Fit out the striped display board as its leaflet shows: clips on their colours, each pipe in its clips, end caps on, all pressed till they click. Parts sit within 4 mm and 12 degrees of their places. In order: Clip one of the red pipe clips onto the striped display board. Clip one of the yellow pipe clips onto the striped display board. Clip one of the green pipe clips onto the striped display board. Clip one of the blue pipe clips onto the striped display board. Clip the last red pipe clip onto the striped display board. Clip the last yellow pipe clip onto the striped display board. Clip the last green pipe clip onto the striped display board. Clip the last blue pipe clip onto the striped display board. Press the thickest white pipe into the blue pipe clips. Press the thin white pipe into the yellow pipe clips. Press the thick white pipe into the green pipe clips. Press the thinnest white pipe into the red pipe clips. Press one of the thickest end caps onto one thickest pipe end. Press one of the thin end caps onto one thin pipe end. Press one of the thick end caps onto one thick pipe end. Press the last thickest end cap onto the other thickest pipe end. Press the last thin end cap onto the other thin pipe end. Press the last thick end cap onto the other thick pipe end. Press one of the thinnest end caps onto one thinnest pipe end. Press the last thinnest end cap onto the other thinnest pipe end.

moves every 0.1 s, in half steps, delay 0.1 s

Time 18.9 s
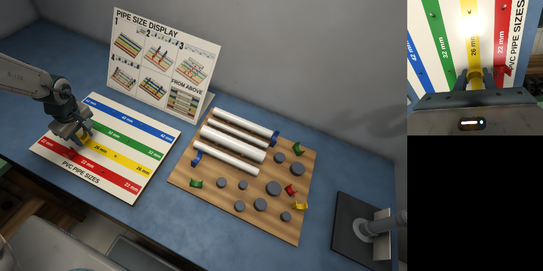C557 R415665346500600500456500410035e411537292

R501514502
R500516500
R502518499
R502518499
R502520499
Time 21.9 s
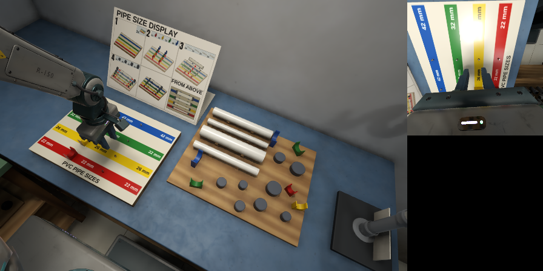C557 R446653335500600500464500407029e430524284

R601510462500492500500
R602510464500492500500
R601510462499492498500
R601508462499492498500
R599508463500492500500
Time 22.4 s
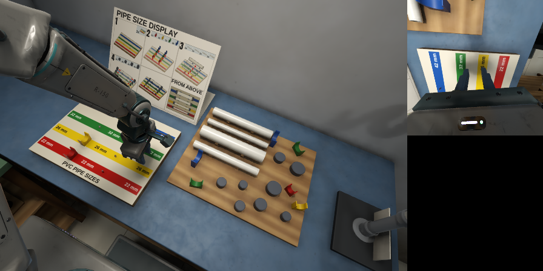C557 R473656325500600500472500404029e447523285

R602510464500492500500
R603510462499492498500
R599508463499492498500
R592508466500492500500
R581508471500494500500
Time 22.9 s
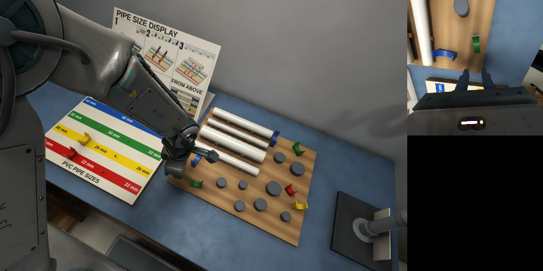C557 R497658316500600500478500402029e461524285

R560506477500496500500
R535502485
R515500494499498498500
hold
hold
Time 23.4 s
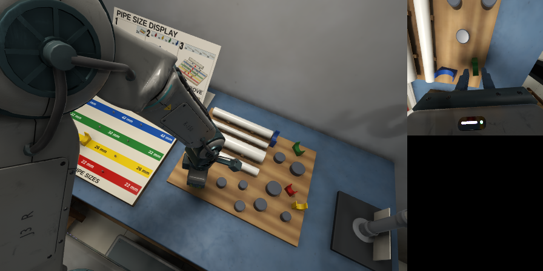C557 R508659312500600500482500402029e470526285

hold
R502516499
R502534499
R500548500
R500550500
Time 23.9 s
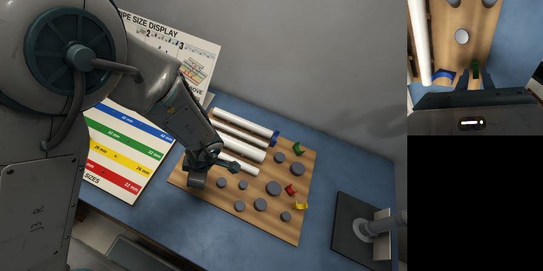C557 R508665312500600500482500402029e473529288

R500540500
R500526500
R500512500
hold
hold
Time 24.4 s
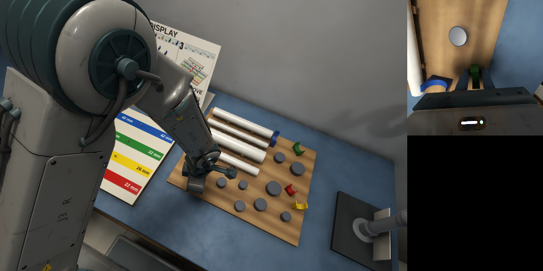C557 R508671312500600500482500402029e477533291

R500500500500500500471
hold
hold
hold
R500496500
R498476501
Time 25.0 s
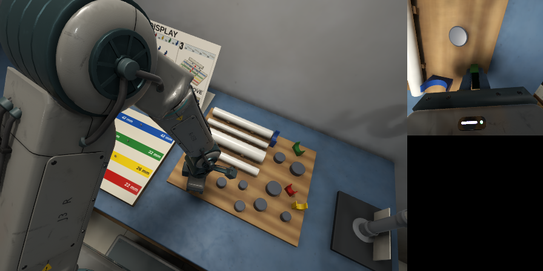C557 R508671312500600500482500402016e477533291

R496454502500498500500
R484450509500490500500
R470458517500480500500
R455478527500470500500
R443494534498464501500
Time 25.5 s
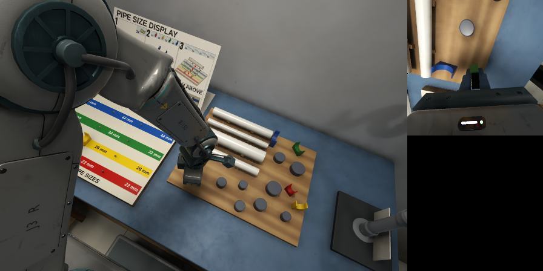C557 R502661316500600500495500400016e468526286

R438502539498462501500
R438502539500462500500
R438502539500460500500
R438502539500460500500
R438502539500462500500
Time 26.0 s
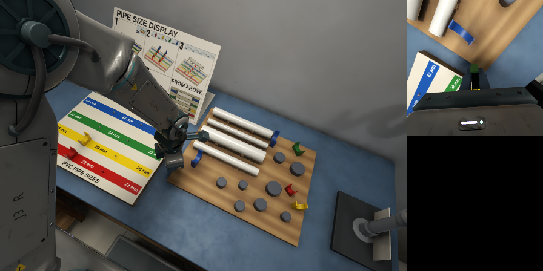C557 R486662326501600500532499405016e460527289

R439502536500462500500
R439502536500462500500
R438502539501460502500
R438502539500460500500
R440502538500462500500
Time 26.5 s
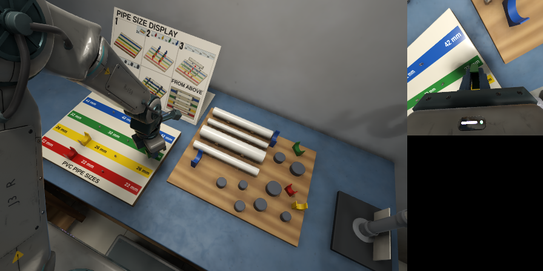C557 R469662336501600500564499423016e453528293

R440502538502462499500
R439502536500462500500
R441500535500462500500
R447500533500466500500
R461502525500474500500
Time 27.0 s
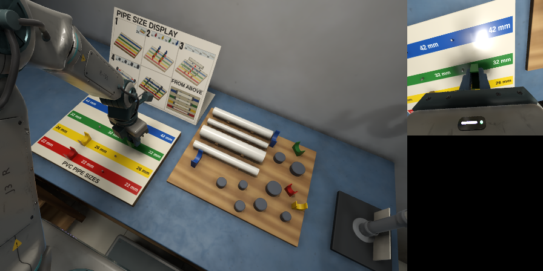C557 R454662345501600500585499447016e448531295

R473502518500482500500
R487500510
hold
hold
R498506501501500502500
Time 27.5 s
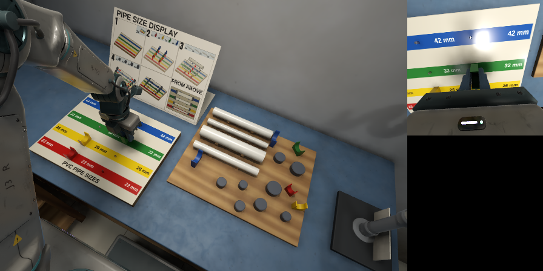C557 R450663348501600500590499456016e445532297

R494510502
R496510502
R498508501
R500508500
R502510499
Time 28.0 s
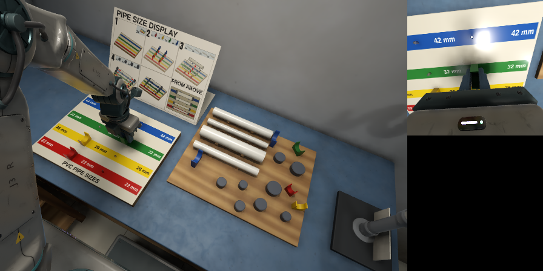C557 R449665348500600500590500456016e446534299

R502514499
R499516498
R500518500
R500518500
hold
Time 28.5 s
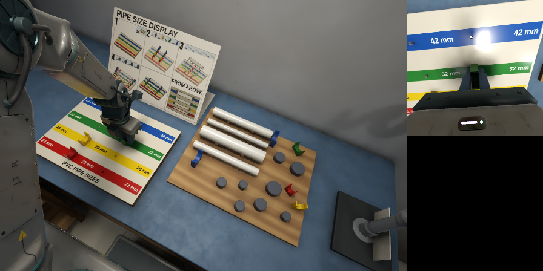C557 R449668348500600501590500456016e446535301

hold
R500506500
R500498500
R500496500
hold
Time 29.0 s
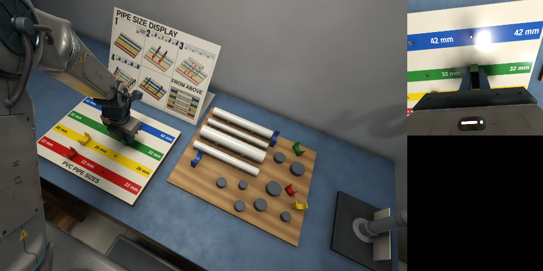C557 R449668348500600500590500456016e446535300

hold
R500500500
hold
hold
hold
R500500500500500500510
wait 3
R500490500
R502464499
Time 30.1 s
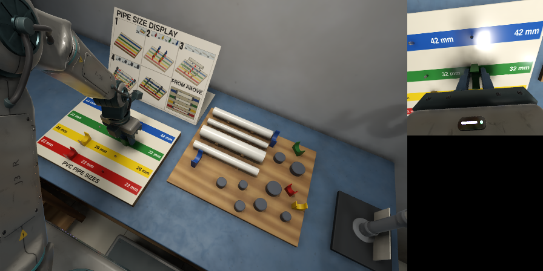C557 R449668348500600500590500456026e446535300

R504436498
R509412496
R523412493
R550438486498502501500
R579472481498504501504
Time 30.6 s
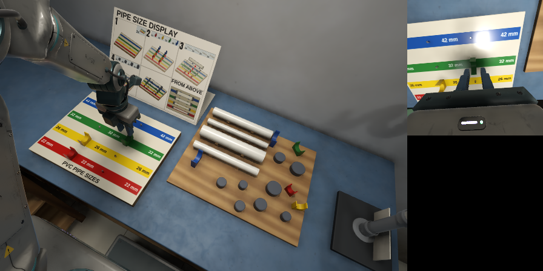C557 R451651348500600501590500456026e447526289

R597502477500504500500
R604518474500504500500
R608524473500504500500
R608524473500504500500
R608524473500504500500
